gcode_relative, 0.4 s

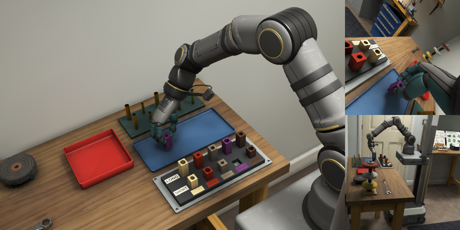R 480 181 885, 0 0 -100, -14 99 0, 14, tips 13 26 104, 20 53 105, 5 52 105. Base. Camera -251 511 1673, 67 -33 -67, -50 -86 -8

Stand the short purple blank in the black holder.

G91 G1 X-69.6 Y-57.5 Z49.8 A-0.5 B-0.1 C-3.3 S0.0
